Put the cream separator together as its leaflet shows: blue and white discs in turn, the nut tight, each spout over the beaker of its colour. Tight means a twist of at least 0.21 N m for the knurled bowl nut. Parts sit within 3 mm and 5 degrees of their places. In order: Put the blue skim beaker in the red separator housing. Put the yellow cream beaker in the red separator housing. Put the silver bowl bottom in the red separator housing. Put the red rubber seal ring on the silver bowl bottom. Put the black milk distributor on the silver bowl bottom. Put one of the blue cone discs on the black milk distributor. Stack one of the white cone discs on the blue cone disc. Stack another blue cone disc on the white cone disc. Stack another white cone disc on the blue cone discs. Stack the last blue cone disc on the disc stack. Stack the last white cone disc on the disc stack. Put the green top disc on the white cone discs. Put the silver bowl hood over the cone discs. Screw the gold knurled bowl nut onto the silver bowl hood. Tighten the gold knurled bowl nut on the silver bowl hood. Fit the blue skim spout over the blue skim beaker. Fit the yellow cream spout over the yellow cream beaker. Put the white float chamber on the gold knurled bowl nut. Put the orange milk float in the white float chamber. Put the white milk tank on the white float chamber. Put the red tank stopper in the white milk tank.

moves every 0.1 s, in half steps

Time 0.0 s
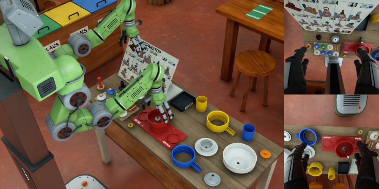C543 R497798538500600500429500570126t518426647i518574647m482574647r482426647e434761501 L467767635500600500571500430126t518574647i518426647m482426647r482574647e406732597

R497498500 L496498499
L485508502500494500500
L467522508500484500500e479518500
L442540515500472500500e459530499
Re502502501 L422554522500462500500e443538495
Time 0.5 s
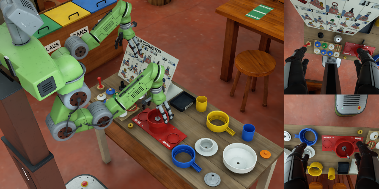C543 R497798538500600500429500570126t518426647i518574647m482574647r482426647e434760501 L459773637500600500580500440126t518574647i518426647m482426647r482574647e401735596

Re503506503 L410566525500458500500e434546493
L405570526499454502500e434546493
L405570526499454502500e437546493
L407570528499454502500e440550493
L407570528500454503500e440552490
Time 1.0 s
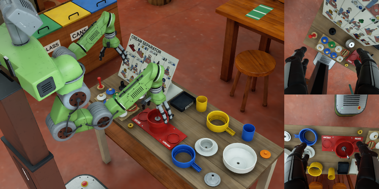C543 R497798538500600500429500570126t518426647i518574647m482574647r482426647e435761501 L438789643501600500596499473126t518574647i518426647m482426647r482574647e383748594

L405570526500454503500
L405568526502454501500
L405570526500454500500
L407570525499454502500
L407570525499454502500
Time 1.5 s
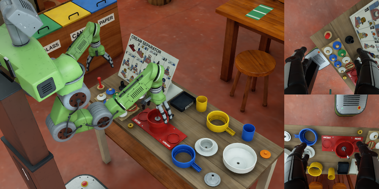C543 R497798538500600500429500570126t518426647i518574647m482574647r482426647e435761501 L412809651500600499598500518126t518574647i518426647m482426647r482574647e369762591

L410566525502456501500
L418562524502458501500
L433550519502466501500
L450536512502476501500
L471520506502486501500
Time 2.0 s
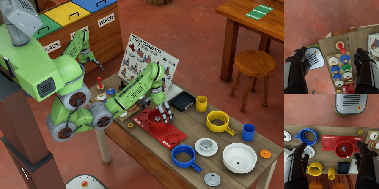C543 R497798538500600500429500570126t518426647i518574647m482574647r482426647e435761501 L396821656500600500589500545126t518574647i518426647m482426647r482574647e361772589

hold
L497498500
hold
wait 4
L498498496
hold
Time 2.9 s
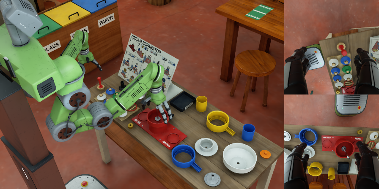C543 R497798538500600500429500570126t518426647i518574647m482574647r482426647e435761501 L394822656500600500588500548126t518574647i518426647m482426647r482574647e360772588

L498498499
hold
B501499500
B504494502
R500500497 B510485504
B518474507
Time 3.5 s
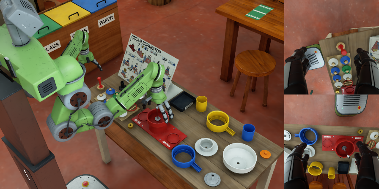C543 R499797538500600500428501570126t518426647i518574647m482574647r482426647e438761501 L395822656500600500588500548126t518574647i518426647m482426647r482574647e363772588

B525464510
B531455512
B535449514
B538445515
B538444516
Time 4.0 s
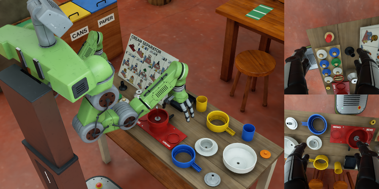C543 R527798539500600500425500566126t518426647i518574647m482574647r482426647e466761500 L418822653500600500586500552126t518574647i518426647m482426647r482574647e387772583

B538445516
B536448515
B533452513
B529458511
B523467509
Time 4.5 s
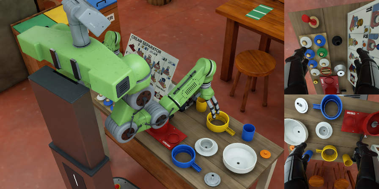C543 R556798542500600500422500563126t518426647i518574647m482574647r482426647e497761500 L442822650499600500583500556126t518574647i518426647m482426647r482574647e414772579

B516477506
B508488503
hold
hold
hold
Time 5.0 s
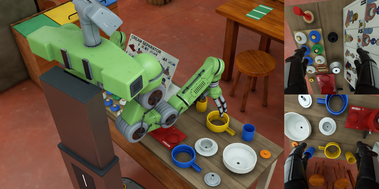C543 R562797543500600500421500562126t518426647i518574647m482574647r482426647e504761500 L447822649500600500582500557126t518574647i518426647m482426647r482574647e421772578

hold
hold
hold
hold
hold
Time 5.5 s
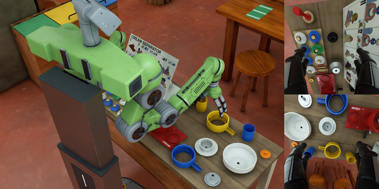C543 R563798543500600500421500562126t518426647i518574647m482574647r482426647e504761500 L447822650500600500582500557126t518574647i518426647m482426647r482574647e421772578

hold
hold
R520508499t500503500i500497500m500497500r500503500
R545520497t500509500i500491500m500491500r500509500
R572530496t500512500i500488500m500488500r500512500
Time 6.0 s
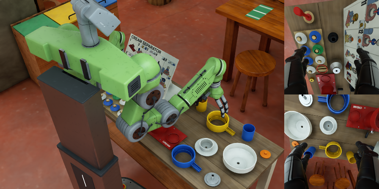C543 R566799543500600500421500562123t518430647i518570647m482570647r482430647e507763501 L447822650500600500582500557126t518574647i518426647m482426647r482574647e421772578

R586540495t500510500i500489500m500489500r500511500e558512521
R597544495t500507500i500489500m500489500r500511500e565508522 Le502498501
R600546494t500505500i500489500m500489500r500511500
R600548494t500505500i500489500m500489500r500511500
R597550495t500506500i500489500m500489500r500511500
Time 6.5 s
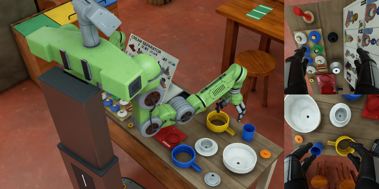C543 R591811542498600499421499562092t518443647i518551647m482551647r482449647e525765507 L447822650500600500582500557126t518574647i518426647m482426647r482574647e421772578

R596554496t500507500i500489500m500489500r500511500
R593556496t500508500i500496500m500496500r500504500
R583556496t500509500i500496500m500496500r500504500
R568554495t500509500i500497500m500497500r500503500
R545546497t500501500i500493499m500493499r500507499
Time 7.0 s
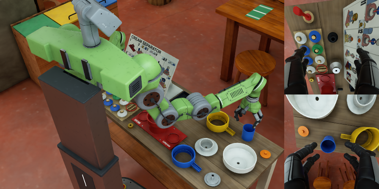C543 R613826542498600499421499562070t518456647i518542647m482542647r482458647e543764511 L447822650500600500582500557126t518574647i518426647m482426647r482574647e421772578

R524536500t500512498i500475495m500475495r500525495
R508520499t500503500i500500499m500500499r500500499
Ri500506501m500506501r500494501
hold
hold
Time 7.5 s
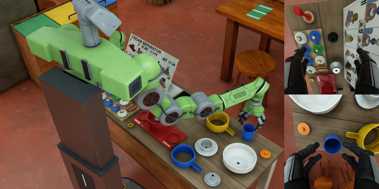C543 R617831542500600500421500562061t518461647i518538647m482538647r482462647e545764512 L447822649500600500582500557126t518574647i518426647m482426647r482574647e421772578

Ri500502500m500502500r500498500
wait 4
R496496499
hold
hold
hold
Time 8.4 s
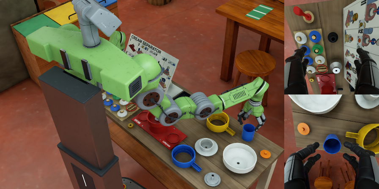C543 R616831542500600500421500562063t518460647i518540647m482540647r482460647e545764512 L447822649500600500582500557126t518574647i518426647m482426647r482574647e421772578

R497516500
R496536502
R495550503
R497548500
R496538499
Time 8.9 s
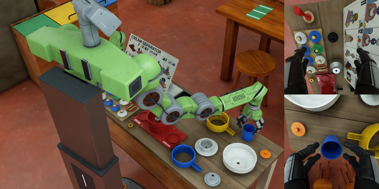C543 R616840542499600500421500562063t518460647i518540647m482540647r482460647e546766512 L447822650500600500582500557126t518574647i518426647m482426647r482574647e421772578

R497526497
hold
R498502499
hold
hold
R497500500t500503500i500497500m500497500r500503500
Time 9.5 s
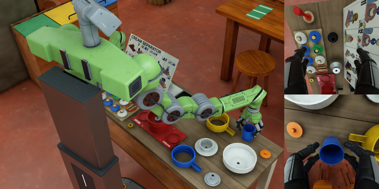C543 R616843542500600500421500562063t518460647i518540647m482540647r482460647e546766512 L447822649500600500582500557126t518574647i518426647m482426647r482574647e421772578

R498502499t500505500i500495500m500495500r500505500
R498500499t500505500i500495500m500495500r500505500
R498498499t500505500i500495500m500495500r500505500
Rt500506500i500495500m500495500r500505500
Rt500506500i500495500m500495500r500505500
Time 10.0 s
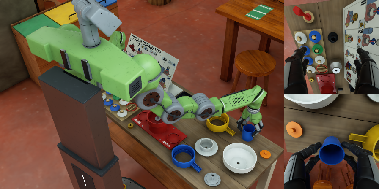C543 R616844542500600500421500562050t518467647i518534647m482534647r482466647e546766512 L447822649500600500582500557126t518574647i518426647m482426647r482574647e421772578

Rt500506500i500495500m500495500r500505500
Rt500503499i500497499m500497499r500503499
Rt500507498i500490498m500490498r500509498
R497496500t500511496i500484496m500483496r500515496
R497484500t500513497i500482496m500481496r500517496
R494470500501502498500t500512497
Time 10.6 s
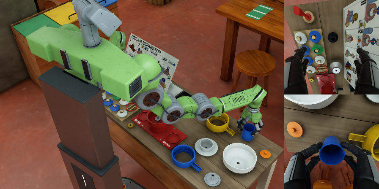C543 R616843542500600500421500562044t519471646i518531646m482532646r482469646e546766512 L447822650500600500582500557126t518574647i518426647m482426647r482574647e421772578

R478452507501506498500m500483496
R459440517500512500500
R434436530500520500500
R416440538500526500500
R401450544499528502500
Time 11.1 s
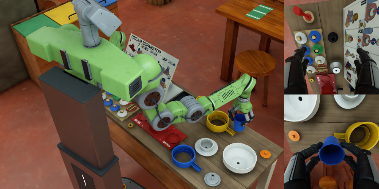C543 R604829548502600501430501571044t519471647i518531646m482531646r482469646e534769512 L447822649500600500582500557126t518574647i518426647m482426647r482574647e421772578

R400456545500530503500
R397464545500530503500
R397466545500530503500
R395470544500530503500
R394472543500530503500
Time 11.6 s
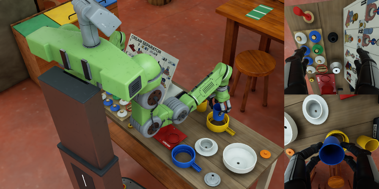C543 R576819560502600500453501588044t519471646i518531646m482531646r482469646e518769511 L447822650500600500582500557126t518574647i518426647m482426647r482574647e421772578

R394476540500530503500e450492499
R392478541500528503500e455496500
R391482540500528503500e456490496 Le502500501
R391482540500528503500
R391484537500530503500
